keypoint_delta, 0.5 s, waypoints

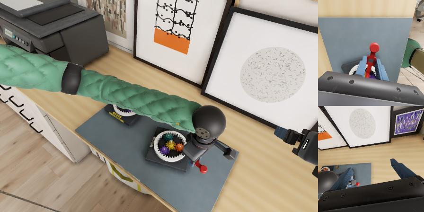R 322 327 205, 29 67 68, 90 6 -44, 110. L 139 588 299, 0 100 0, -75 0 -66, 24. Camera 685, 2 73 68, 100 -3 0

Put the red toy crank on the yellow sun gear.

R500500501 L470489537534500493466500507
